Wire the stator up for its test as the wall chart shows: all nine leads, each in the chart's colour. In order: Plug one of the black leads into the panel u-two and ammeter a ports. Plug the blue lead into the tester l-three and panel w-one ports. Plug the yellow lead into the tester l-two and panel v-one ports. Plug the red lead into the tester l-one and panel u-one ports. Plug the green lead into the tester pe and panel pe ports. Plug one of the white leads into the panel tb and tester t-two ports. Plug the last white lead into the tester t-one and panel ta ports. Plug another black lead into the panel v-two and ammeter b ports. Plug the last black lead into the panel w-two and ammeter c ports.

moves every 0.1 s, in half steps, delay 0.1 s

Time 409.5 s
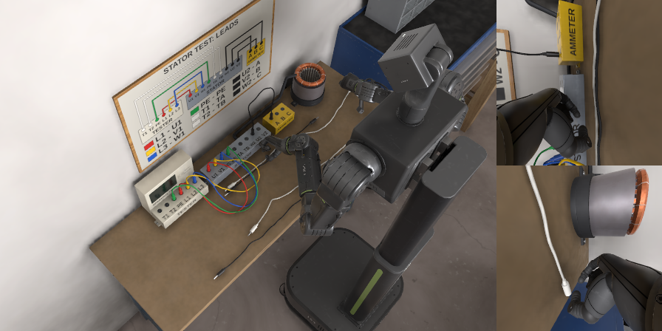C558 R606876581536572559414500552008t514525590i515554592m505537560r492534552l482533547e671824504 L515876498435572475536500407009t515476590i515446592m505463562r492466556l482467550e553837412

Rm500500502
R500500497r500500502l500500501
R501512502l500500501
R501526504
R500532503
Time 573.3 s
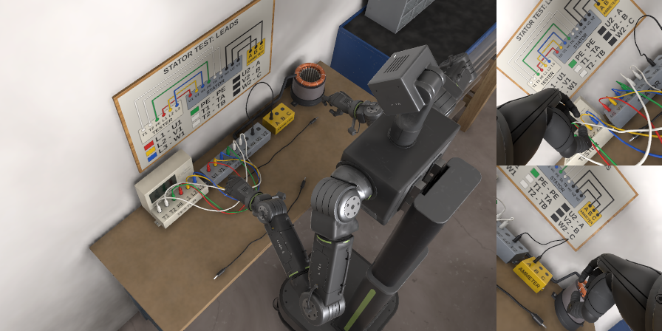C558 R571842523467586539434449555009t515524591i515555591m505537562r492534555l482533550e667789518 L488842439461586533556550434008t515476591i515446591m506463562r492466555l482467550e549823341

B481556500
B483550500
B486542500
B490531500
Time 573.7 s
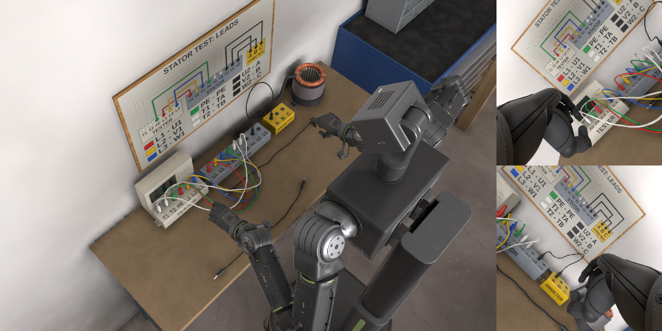C558 R561842502467586539434449555009t515524591i515555591m505537562r492534555l482533550e657789495 L478842419461586533556550434008t515476591i515446591m506463562r492466555l482467550e538823319

B494518500
hold
hold
hold
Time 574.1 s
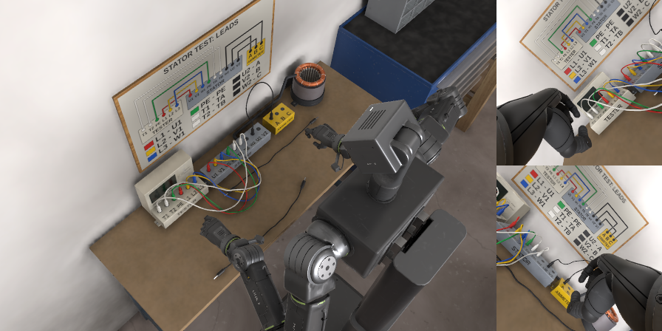C558 R556842491467586540434449555009t515524591i515555591m505537562r492534555l482533550e653789487 L473842407461586533556550434008t515476591i515446591m506463562r492466555l482467550e534823311

R499500498
hold
hold
hold
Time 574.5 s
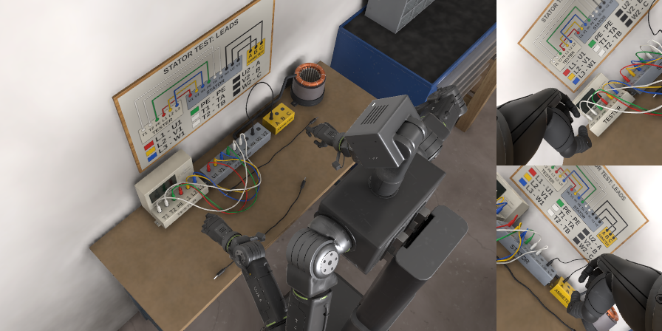C558 R556842492467586539434449555009t515524591i515555591m505537562r492534555l482533550e652789487 L473842409461586532556550434008t515476591i515446591m506463562r492466555l482467550e534823311

hold
hold
hold
hold
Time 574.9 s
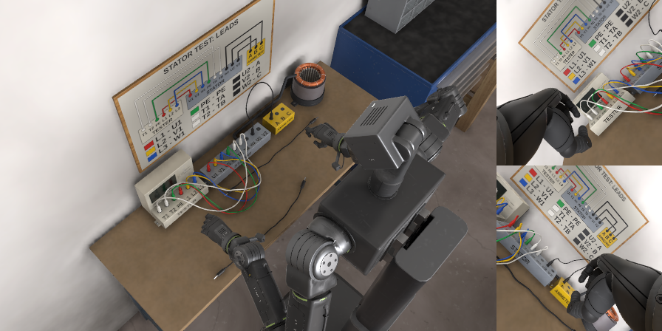C558 R556842492467586539434449555009t515524591i515555591m505537562r492534555l482533550e652789487 L473842409461586533556550434008t515476591i515446591m506463562r492466555l482467550e534823311

R497510482511500491500 L503514488487498503500
R494520469522500483500 L508528478475496507500
R489530460531500478500 L511536471466494509500
R490530457533500474500 L512538470466494508500
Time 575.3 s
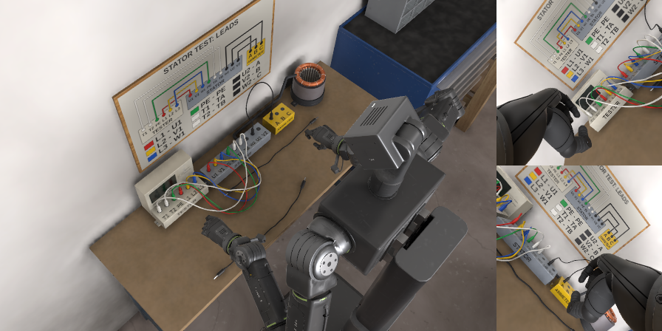C558 R556844490471585544431449552009t515524591i515555591m505537562r492534555l482533550e651793486 L474844407459588526556546431008t515476591i515446591m506463562r492466555l482467550e535823311

R489534456532498473500e469578460 L512540470463494508500
R489534456528498471500e473576452 L512540470463494508500
R489540456523496467500e477570447 L511540471463494508500
R490540457517496464500e475564448 L511540471463494508500
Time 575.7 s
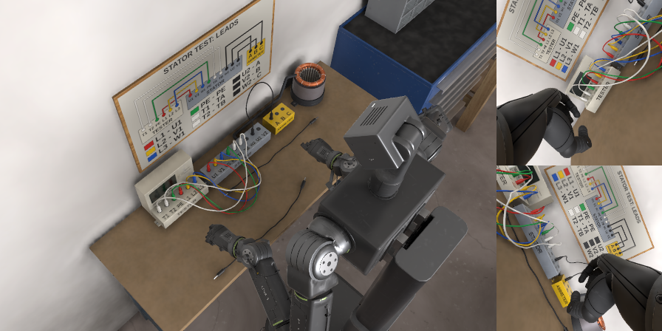C558 R554850483484578560423452541009t515524591i515555591m505537562r492534555l482533550e645807480 L475852401454589505556534424008t515476591i515446591m506463562r492466555l482467550e538824312

R489544460511496461500e476556450 L511540471463494508500
R490544465505496461500e476552450 L512540470463494508500
R491544466499496460500e479550443 L512542470463494508500
R490544467497496460500e480550435 L512544470463494508500
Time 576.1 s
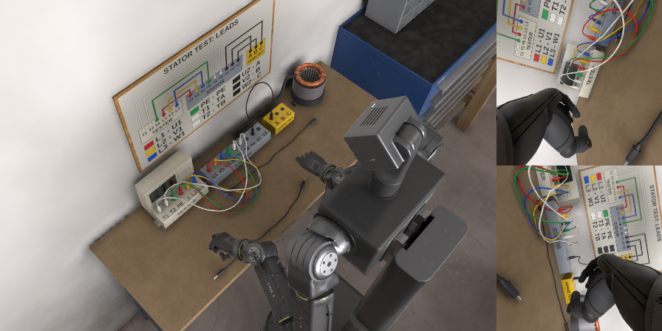C558 R553857477498575566413465536009t515524591i515555591m505537562r492534555l482533550e640818470 L477858396450585486557521421008t515476591i515446591m506463562r492466555l482467550e541826314

R490550467497496460500e478548429 L511550471465494507500
R491556469496496462500e475544426 L509556473468494507500
R494566476498496471500e482536428 L507562479476496506500
R496568485498498481500e491528433 L506562488485498504500
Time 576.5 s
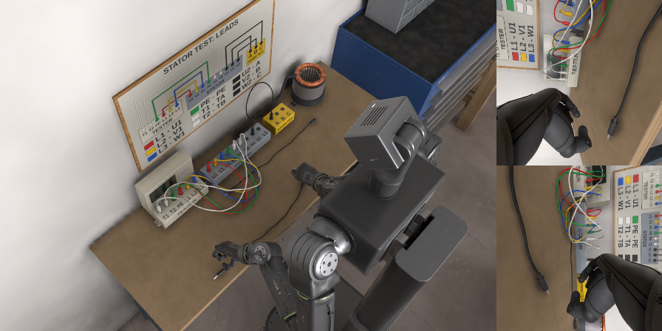C558 R551867471518574565406492534009t515524591i515555591m505537562r492534555l482533550e636826458 L479868389446576464560504420008t515476591i515446591m506463562r492466555l482467550e544827317

R498548491e497516454 L504544495
Re500508477 L502522499
hold
hold
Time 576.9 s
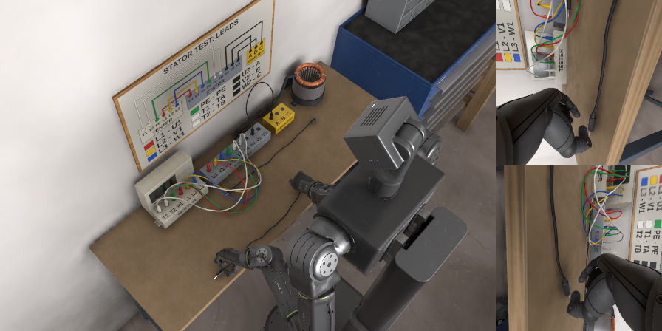C558 R551876469523572565406500533009t515524591i515555591m505537562r492534555l482533550e635830449 L479876388445572458561500421008t515476591i515446591m506463562r492466555l482467550e545828320

R501500502
hold
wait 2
R500500500
hold
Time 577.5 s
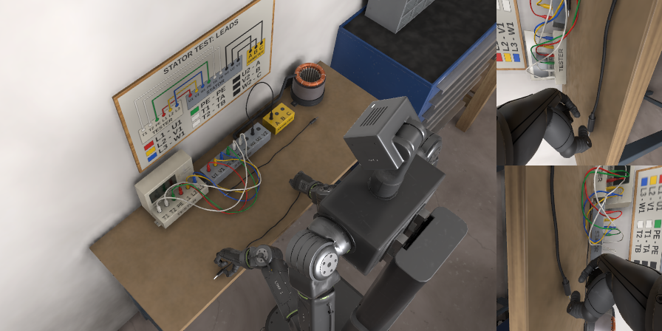C558 R551876469523572565406500533009t515524591i515555591m505537562r492534555l482533550e635830449 L479876388445572458561500421008t515476591i515446591m506463562r492466555l482467550e545828320

hold
R500512500e502502486 L500514500
R498526501e501506472 L499526498
R498532501e500508467 L500532497
R500528500e501506472 L500528497
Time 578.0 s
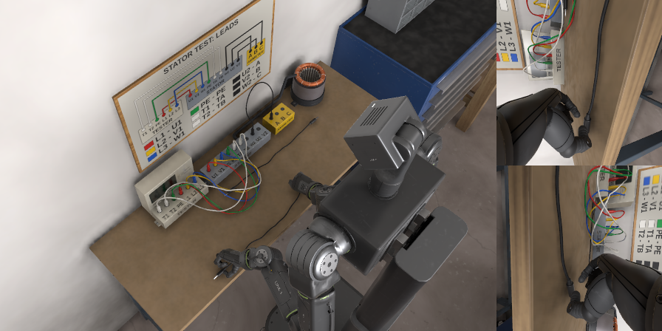C558 R550879469523572565406500533009t515524591i515555591m505537562r492534555l482533550e635831447 L479879388445572458561500421008t515476591i515446591m506463562r492466555l482467550e545828320

R502518499e502504483
hold
hold
Rt501501499i500498499 L500504500t501500500
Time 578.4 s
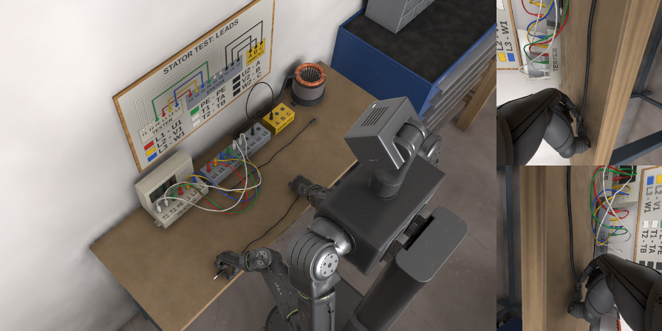C558 R550882469523572565406500533009t514525590i515555591m505537562r492534555l482533550e635832443 L479882388445572458561500421008t514476590i515446591m506463562r492466555l482467550e545829321

Rt501504498i500495498m500500498r500500498l500500499
Rt501507497i501492497m501500497l500500498 Li500500501
Rt502509497i502492497r500500497l501500498 Lt501497501i500502501
R500498500t502513495i502488495m500500497l501500498 L500500500t501495501i500504501
R500496500t502510496i502491496r500500498l501500498 L500496500t501495500i501505500
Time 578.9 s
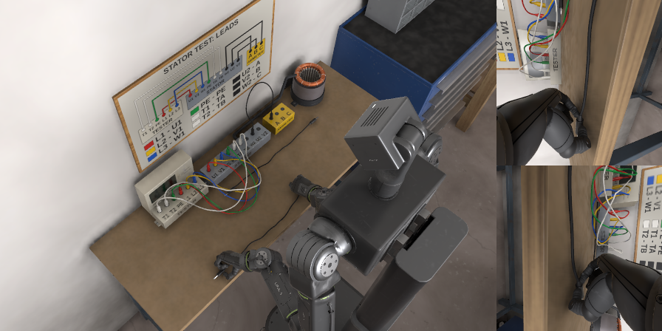C558 R551882469523572565406500533002t514529589i516550590m506537559r492534553l482533548e635832443 L479882388445572459561501421008t514475591i515446592m506463562r492466555l482467550e545829321

R498496501t501508496i501493496m500500497r500500498 Li501505500
R500496500t501504498i501496498r500500498l500500498 L500496497i501506500
R500488500m500500497r500500498l500500498 L502490499t500500498i500503498
R502480499t500506497i501494498r500500498e505500486 L502480499t501492495i501509494m500500498r500500498l500499499
